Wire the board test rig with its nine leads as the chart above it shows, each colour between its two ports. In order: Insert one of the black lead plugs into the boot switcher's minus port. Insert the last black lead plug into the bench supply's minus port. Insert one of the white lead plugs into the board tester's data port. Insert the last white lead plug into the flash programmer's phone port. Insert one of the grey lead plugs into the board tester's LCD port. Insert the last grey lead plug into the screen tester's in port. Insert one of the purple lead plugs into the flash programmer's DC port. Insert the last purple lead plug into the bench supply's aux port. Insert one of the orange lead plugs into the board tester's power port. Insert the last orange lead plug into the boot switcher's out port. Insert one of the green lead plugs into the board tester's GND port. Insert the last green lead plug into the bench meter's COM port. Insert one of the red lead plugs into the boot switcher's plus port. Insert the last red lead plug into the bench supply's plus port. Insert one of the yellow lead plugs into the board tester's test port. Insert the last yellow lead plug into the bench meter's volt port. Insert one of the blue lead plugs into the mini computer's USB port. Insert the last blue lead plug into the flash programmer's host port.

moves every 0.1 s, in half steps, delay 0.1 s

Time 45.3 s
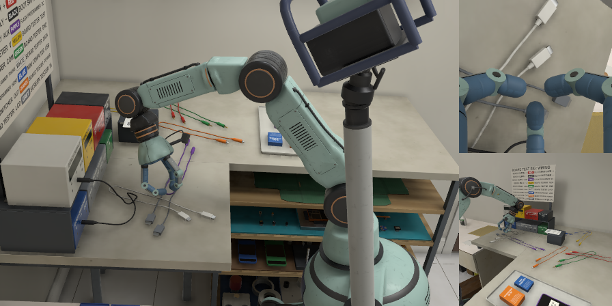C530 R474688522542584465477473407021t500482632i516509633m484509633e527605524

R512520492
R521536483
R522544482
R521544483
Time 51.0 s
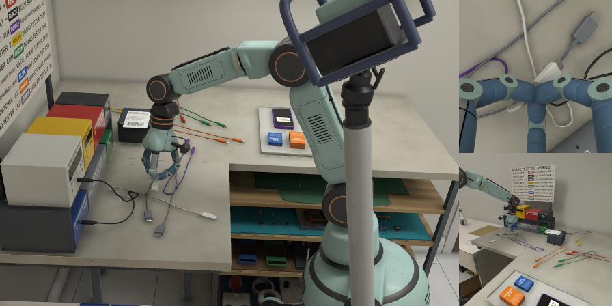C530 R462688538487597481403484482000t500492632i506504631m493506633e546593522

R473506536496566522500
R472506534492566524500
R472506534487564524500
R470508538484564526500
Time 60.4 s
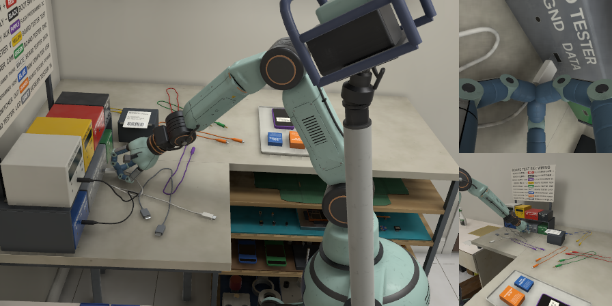C530 R433697557428567516474453584000t500493633i505504631m492505634e539597524

R496498500
R493498499t500509493i490494492m513492489
R491498500t500510493i489493491m514491488
R491498500t500511491i488492489m515490486
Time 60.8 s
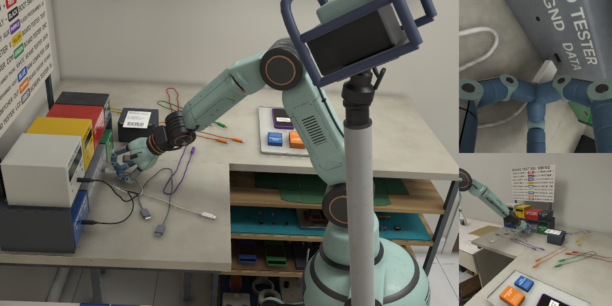C530 R432697557428567516475453584000t500493633i505504631m492505634e539597524

hold
hold
R497498499t500512492
R504498500
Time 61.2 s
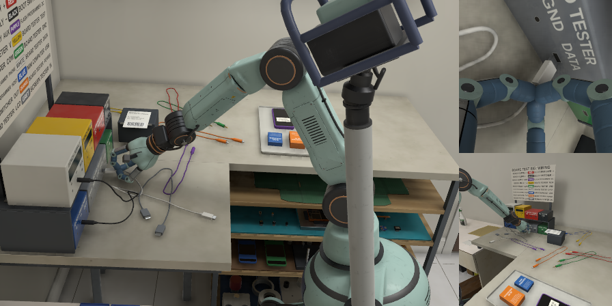C530 R432697557428567516474453584000t500493633i505504631m492505633e539597524

R512500501
R513500500t500508494i492494493m511492490
R509500500
hold
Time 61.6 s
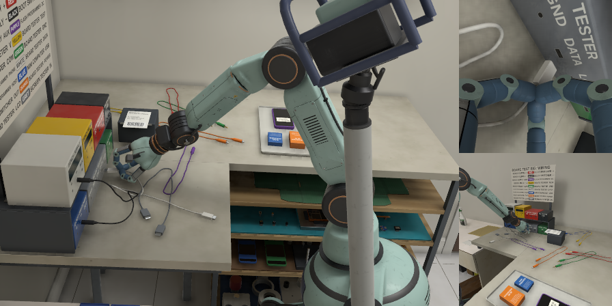C530 R435697557428567516475453584000t500493633i505504631m492505634e540596524

hold
hold
R500500496500498504500
R499498494503498510500
hold
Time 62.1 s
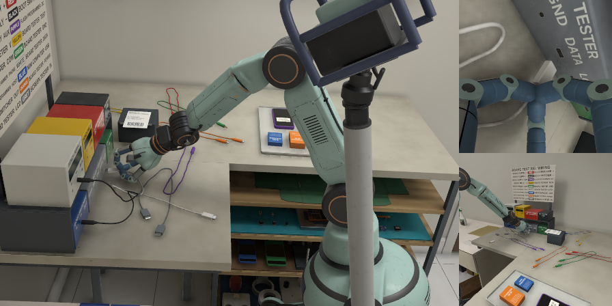C530 R435696556426565515475452584000t500493633i505504631m492505634e541596524

hold
hold
R496498500501498502500
R488496499
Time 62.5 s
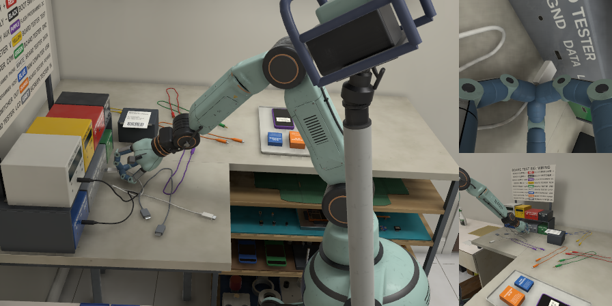C530 R434696556424563516476450583000t500493633i505504631m492505634e540596524

R489500501
R495504503
R496504504
R496502504
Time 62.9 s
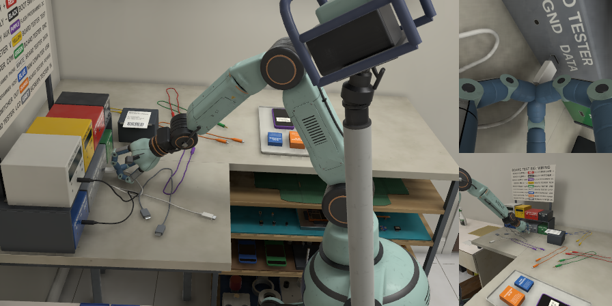C530 R432696556424563516475450583000t500493633i505504631m492505634e539597524

R495500503
R493500499t500509494i491494493m512492490
R492498497t500510493i490493492m513491489
Rt500511492i488493490m515491487
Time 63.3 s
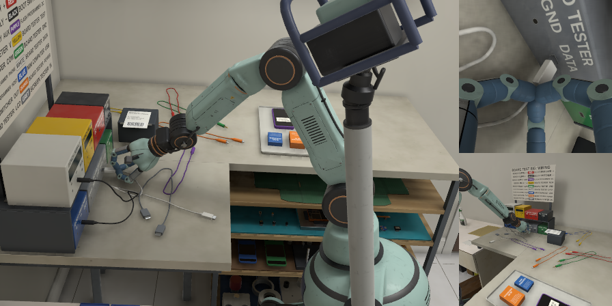C530 R432696557424563516475450583000t500493633i505504631m492505634e539597524

R493498499i488492489m515490486
hold
hold
R489500496t500516487i482489483m521487479
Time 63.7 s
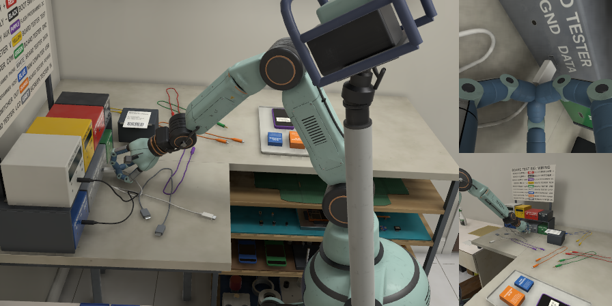C530 R432696556424563516475450583000t500493633i505504631m492505634e539597524

R487500496t500519483i478487477m525485473
R485500496t500520483i478487476m525485472
R481500498
R479500497
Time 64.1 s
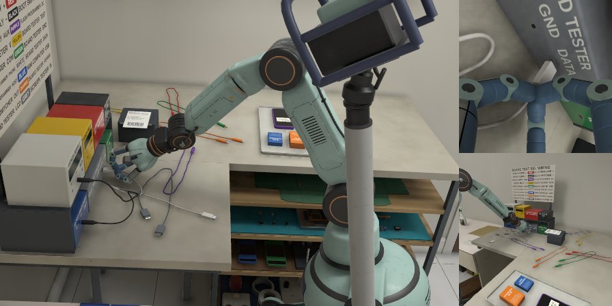C530 R430696556424563516476450583000t500493633i505504631m492506633e538597524

R481502498
R482500500499498503500
R482500500
hold
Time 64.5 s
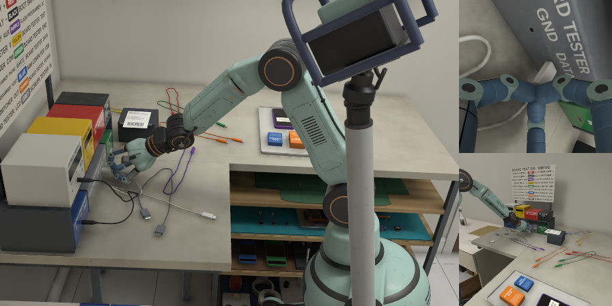C530 R430696556424563515475450583000t500493633i505504631m492505633e538598524

hold
R491500500t500517485i480488479m523486475
R498500501t500507492i491494490m512492487
R500502500500500500500t500494499i505502499m498500497
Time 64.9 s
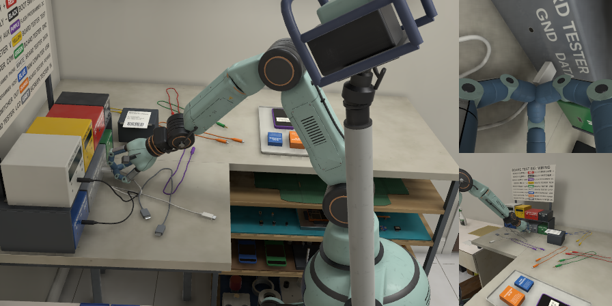C530 R430696556424563515475450583000t500493633i505504631m492505633e538597524

Rt500489500i510505501m492504499
R504500500t500489502i511506503m491505501
R511498499t500493501i507504502m491505501
R527488500502498499500t500498500i503502501m497502501
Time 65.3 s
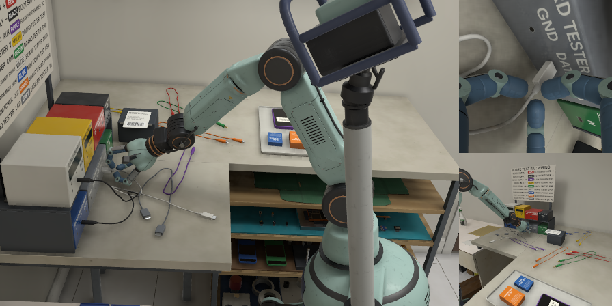C530 R431696556424563515475450583020t500481633i515509632m484509632e539597524

R540476500504494500500
R554468496515480504500t500501500m501499500
R564468488530460505500
R564476477534446505500
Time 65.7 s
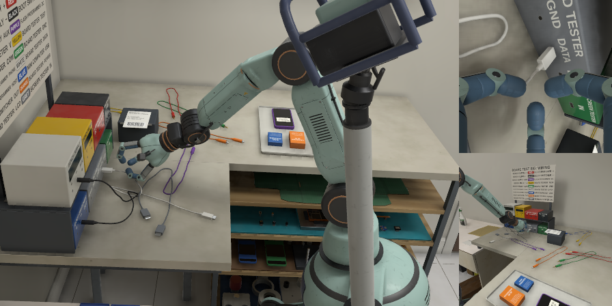C530 R442690554420560510464440571021t500482633i516509632m484509633e549591522

R559484466534438505500
R553492462529436504500
R551494463526432503500
R547494465525430501500
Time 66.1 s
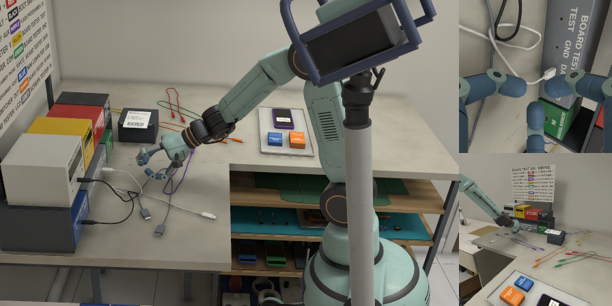C530 R455687546419557484441426532020t500482633i516509632m484509632e555589521

R544494467523430497500
R540494469522428496500
R537494470520428495500
R533494472521428492500
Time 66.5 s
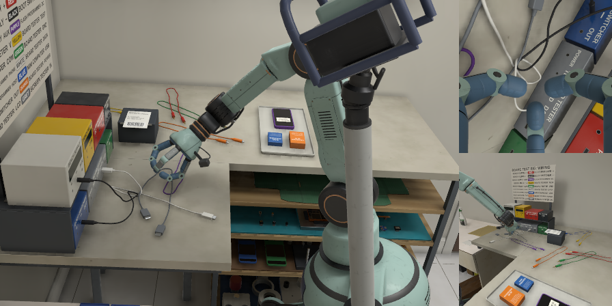C530 R464685538437564456435425486020t500482633i516509632m484509632e555589523

R531496473521430489500
R531496473521430487500
R530494474520430486500
R529494472521430483500
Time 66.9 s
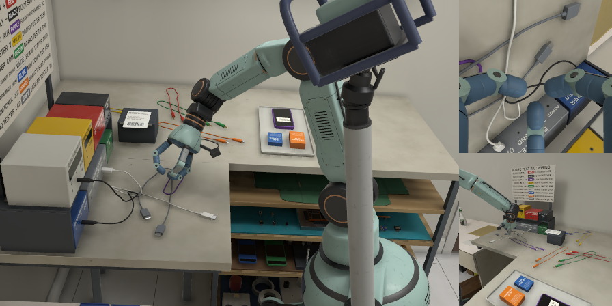C530 R473684532471576442448437443020t500482633i516509632m484509632e551591525

R527494473522432482500
R528494470524432481500
R529494468523432479500
R530494467523434475500
